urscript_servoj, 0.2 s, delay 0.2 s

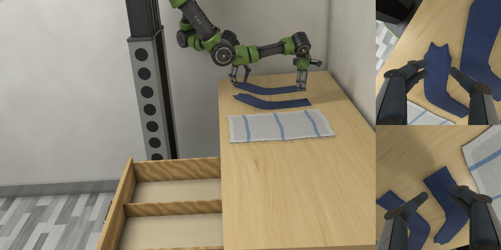R joints -14 23 73 35 -76 118, 611 -23 868, 0 -1 -100, -27 -96 1, 40, tips 0 -29 146, 12 28 147, -12 28 147. L joints -47 -17 120 -41 -100 -98, 314 76 868, 0 0 -100, 73 69 0, 40, tips 0 29 146, 12 -28 147, -12 -28 146. Torso joints 681. Base. Camera 455 -1902 1597, -19 88 -43, 98 17 -10
servoj([-0.2513, 0.4031, 1.2769, 0.6038, -1.3321, 2.0530]) # right
rq_move(175) # right
set_thumb([0.000, -0.029, 0.146]) # right
set_index([0.012, 0.028, 0.147]) # right
set_middle([-0.012, 0.028, 0.147]) # right
servoj([-0.8196, -0.3049, 2.0959, -0.7114, -1.7427, -1.7122]) # left
rq_move(174) # left
set_thumb([0.000, 0.029, 0.146]) # left
set_index([0.012, -0.028, 0.147]) # left
set_middle([-0.012, -0.028, 0.146]) # left
set_torso([0.681])
set_base([0.000, 0.000, 0.0000])

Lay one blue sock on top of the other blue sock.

servoj([-0.2515, 0.4031, 1.2943, 0.6014, -1.3462, 2.0632]) # right
servoj([-0.8198, -0.3033, 2.1130, -0.7136, -1.7569, -1.7245]) # left
rq_move(173) # left
set_thumb([0.000, 0.030, 0.146]) # left
set_middle([-0.012, -0.029, 0.147]) # left
set_torso([0.639])
set_base([0.000, 0.000, 0.0001])
